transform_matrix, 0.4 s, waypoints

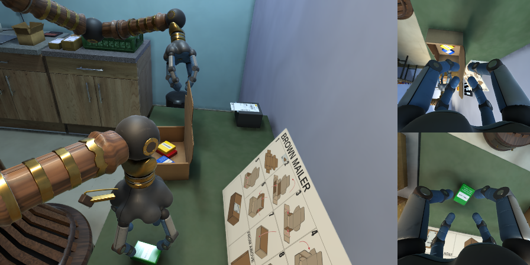R 591 -392 888, 0 0 -100, 59 81 0, 75, tips 0 -47 179, 47 0 179, 0 47 179, -47 0 179. L 730 184 1020, 8 -67 -74, 65 60 -47, 36, tips 0 28 179, 27 0 179, 0 -28 179, -28 0 179. Base. Camera 631 -798 1453, 15 82 -55, 99 -13 6
right matrix: -0.807 0.590 -0.003 0.591 0.590 0.807 -0.003 -0.392 0.000 -0.004 -1.000 0.888; gripper: 0.075; thumb: 0.000 -0.047 0.179; index: 0.047 0.000 0.179; middle: 0.000 0.047 0.179; ring: -0.047 0.000 0.179
left matrix: -0.760 0.645 0.075 0.730 0.444 0.600 -0.666 0.184 -0.475 -0.473 -0.742 1.020; gripper: 0.036; thumb: 0.000 0.028 0.179; index: 0.027 0.000 0.179; middle: 0.000 -0.028 0.179; ring: -0.028 0.000 0.179
base: 0.000 0.000 0.000

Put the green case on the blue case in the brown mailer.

right matrix: -0.917 0.400 0.001 0.589 0.400 0.917 0.002 -0.389 0.000 0.002 -1.000 0.839; index: 0.046 0.000 0.179
left matrix: -0.760 0.645 0.075 0.730 0.443 0.599 -0.667 0.184 -0.476 -0.474 -0.741 1.019; index: 0.028 0.000 0.179
